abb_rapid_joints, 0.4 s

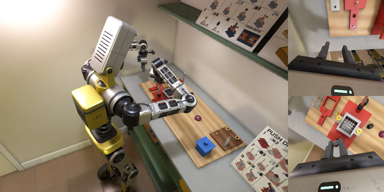R joints 84 22 -70 110 70 -94 53, 440 4 248, 36 22 -91, 51 -86 0, 18. L joints 93 48 -91 83 92 -92 6, 509 280 183, 0 0 -100, -50 -87 0, 42. Torso joints 476. Base. Camera -258 -700 987, 46 59 -66, 79 -62 0
T_ROB_R: MoveAbsJ [83.8,21.6,-70.2,110.1,69.6,-93.6,53.1], vmax, fine, tool0;
T_ROB_R: g_MoveTo 18.3;
T_ROB_L: MoveAbsJ [93.3,48.2,-90.7,83.5,92.3,-92.0,5.5], vmax, fine, tool0;
T_ROB_L: g_MoveTo 41.9;
Set_torso [475.8];
Set_base [0.0,0.0,0.0];

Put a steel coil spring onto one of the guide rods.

T_ROB_R: MoveAbsJ [78.7,22.8,-73.8,111.7,64.0,-89.8,53.5], vmax, fine, tool0;
T_ROB_R: g_MoveTo 0.0;
T_ROB_L: MoveAbsJ [93.3,48.2,-90.7,83.5,92.2,-92.0,5.6], vmax, fine, tool0;
